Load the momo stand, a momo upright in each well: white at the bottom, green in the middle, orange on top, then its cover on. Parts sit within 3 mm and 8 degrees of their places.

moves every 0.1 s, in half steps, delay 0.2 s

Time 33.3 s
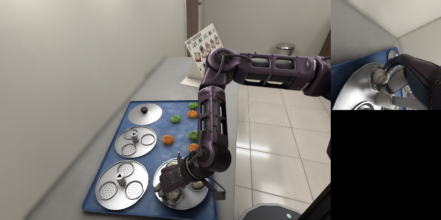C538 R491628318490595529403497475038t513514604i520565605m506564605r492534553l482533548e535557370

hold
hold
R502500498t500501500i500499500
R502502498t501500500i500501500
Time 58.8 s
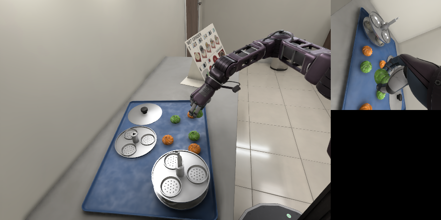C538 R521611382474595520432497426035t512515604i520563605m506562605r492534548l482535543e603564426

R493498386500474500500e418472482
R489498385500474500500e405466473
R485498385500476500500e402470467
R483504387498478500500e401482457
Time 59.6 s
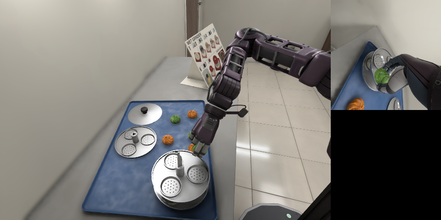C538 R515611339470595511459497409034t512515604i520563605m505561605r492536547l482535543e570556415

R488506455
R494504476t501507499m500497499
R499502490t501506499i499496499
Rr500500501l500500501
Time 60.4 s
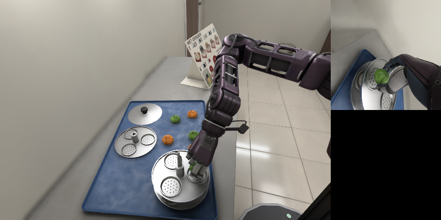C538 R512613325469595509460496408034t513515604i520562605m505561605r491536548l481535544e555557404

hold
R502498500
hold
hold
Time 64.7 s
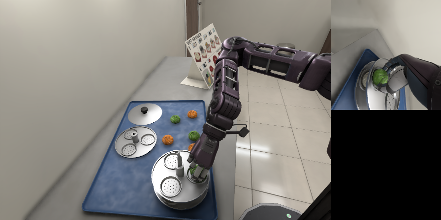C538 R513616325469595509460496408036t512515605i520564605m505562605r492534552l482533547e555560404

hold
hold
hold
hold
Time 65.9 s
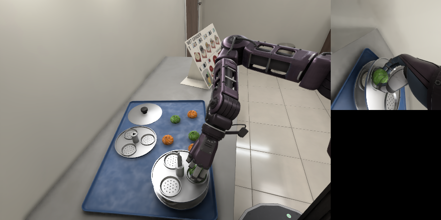C538 R512617325469595509460496408035t512516605i520564606m505562605r492534552l482533547e555558404

Rt500496500i500505500m500505500
hold
R502500498i500501500
Ri500499500r500500502l500500501
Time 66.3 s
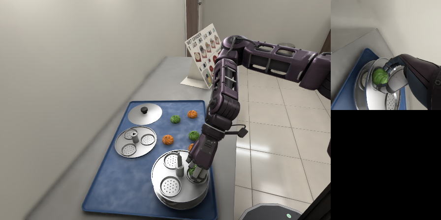C538 R512617325469595509460496408040t512513605i520567606m505565605r492534552l482533547e555559404

R502494498i500498500
R502484498l500499502
R504470500t501494500i500506500m500507500r500500502l500500501
R506452503i500506500l500500501
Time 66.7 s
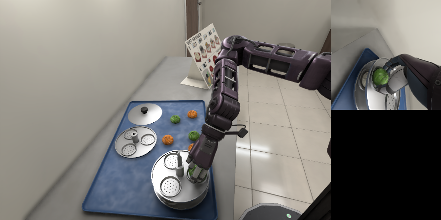C538 R512617325469595509460496408044t512511605i520568606m505567605r492534553l482533547e555558404

R513450513502504500500r500500502l501500501
R520460522502506500500
R524476538500508500500t500499499l500500501
R526490558500512500500l500500501
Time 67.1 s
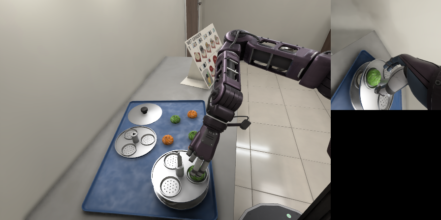C538 R513609327469595510460497409054t513506605i520573606m505573605r492534555l482533549e557554405

R520506578500516500500
R511518593500520498500
R504530602500522498500
R498536603500524498500
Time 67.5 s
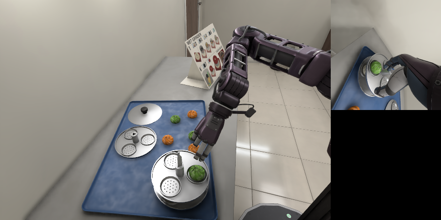C538 R518606338470595512452496412056t513505604i520573606m505574605r492534556l482533550e568554414

R496542601502524500500
R495548597502524500500
R495548589500520500500
R495546575500516498500
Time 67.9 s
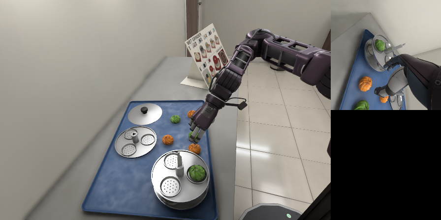C538 R518613360473595516439496421056t513505604i520573606m505574605r492534556l482533550e584560422

R497536553502510500500
R499526532502506500500
R500514516500504500500
R501506506
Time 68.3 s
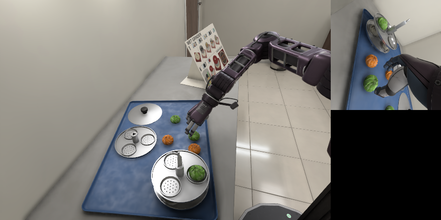C538 R517623376476595519430497429056t513505604i520573606m505574605r492534556l482533550e593564424

hold
hold
hold
hold
hold
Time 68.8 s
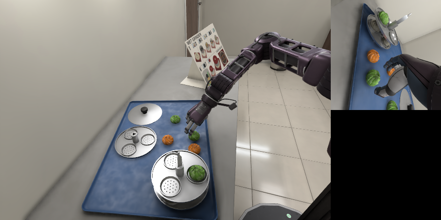C538 R517625378476595520429497430056t513505604i520573606m505574605r492534556l482533550e594565424

R498500496
hold
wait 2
R502514498
R502532496
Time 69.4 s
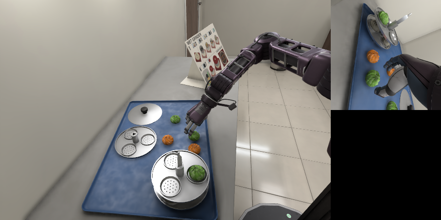C538 R517625378476595520429497430056t513505604i520573606m505574605r492534556l482533550e594565424

R502540498
R502538498t500507500i500495500m500494500
R502526498t500513500i500489500m500488500
R500512498t500513500m500488500
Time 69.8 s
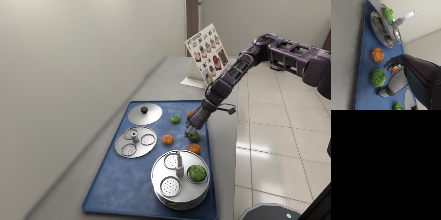C538 R517631378477595520429497430056t513505604i520573606m505574605r492534556l482533550e593566424

Rt500511500i500488500m500488500
Rt500502500i500499500m500500499
Rt501507499i499498499m500499499r500500498l500501498
Rt501510499i499498499m500499499l501500498
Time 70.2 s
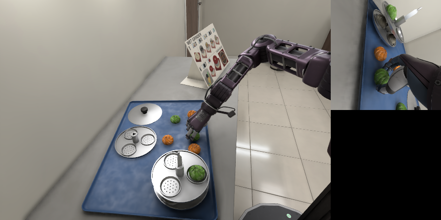C538 R517633378476595520429497430039t512512605i521564606m505564606r492534556l482533550e592567424

Rt501511499i499495499m500495499r500500497
R500494496t501509499l501500498
R500484496i500494499r500500498
R493468491r500500498l500500498e496486500
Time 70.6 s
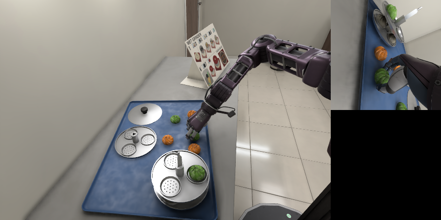C538 R517633378477595520429497430038t513515605i520565605m505565605r492534553l483533548e592567424

R482450478r500500498l500500498e482480498
R468438459500504500500e463476488
R454434440500508500500r500500498l500500498
R445436429500512500500
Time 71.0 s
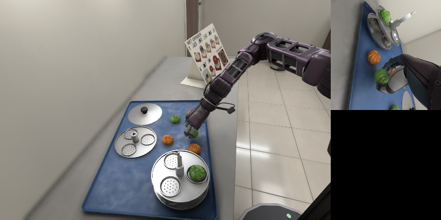C538 R514626375476595520428497430037t513515605i520564605m505564605r492534551l482533546e590564424

R440442421500514500500
R438446416500516502500t500508499r500501498l500501499
R439450411500518502500t500509498i499495499m500495499
R441454409500520500500e407466429
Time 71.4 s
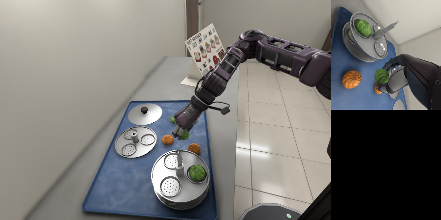C538 R503613361479595522423497437036t513515605i520564605m505564605r492533550l482533544e575559418

R445456409500520500500e414464422
R449458406502518502500e419466411
R452460402500518502500t500509499i500495500r500501499l500501499
R461466403500516502500
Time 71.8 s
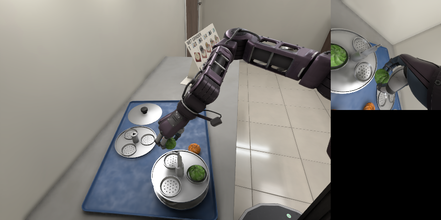C538 R491604343482595524415497448035t513516604i520563605m505563605r492534548l482534544e556552403

R473472408500514502500
R491484423500512500500
R508496441500508500500e479484448
R520512460500506502500e491478467
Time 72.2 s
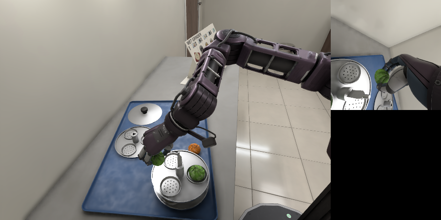C538 R484598324484595527409497458034t513516604i520563605m505563605r492535547l482535543e542548385

R532528475500506502500e494488478
R535546487e493512491
R532562495e492530497
R520560500e494530503
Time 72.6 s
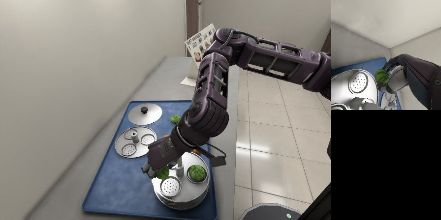C538 R489603316485595527407497462034t513516604i520563605m505563605r492535547l482535543e539546376

R512546501
R506524499
R504510498
hold
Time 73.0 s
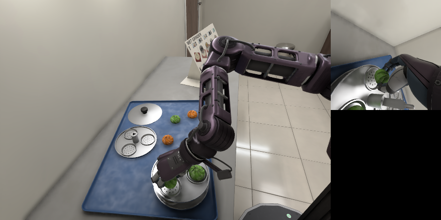C538 R492613317485595527407497462034t513516604i520563605m505563605r492535547l482535543e538551376

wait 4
R502498500
hold
hold
hold
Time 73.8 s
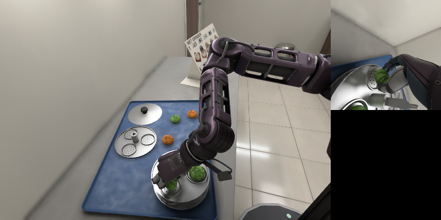C538 R492613317486595527407497462034t513516604i520563605m505563605r492535547l482535543e538551376

R502506496
R502512496
R502516496
R502516496t501507499i499497500m500497500r500501500
R502510496t500502500i500499500m500499500
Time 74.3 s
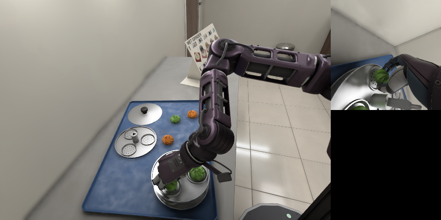C538 R492615317486595527407497462034t513516604i520563605m505563605r492535547l482535543e537552376

R502504498t500499500i500501500m500501500r500499500
Rt500497500i500503500m500503500r500499500
Rt500497500i500504500m500504500
Rm500503500
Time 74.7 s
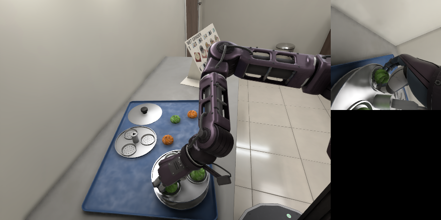C538 R492617316486595527407497462037t513515604i520564606m505564605r492535547l482535543e537554376

Rt500498500r500499502l500499501
Rr500499505l500498504
R502494498r500499504l500499503
R502482498500502500500l500500504
R504462496498506498500t500493500i500506500m500506500r500500502l501500504e503466494
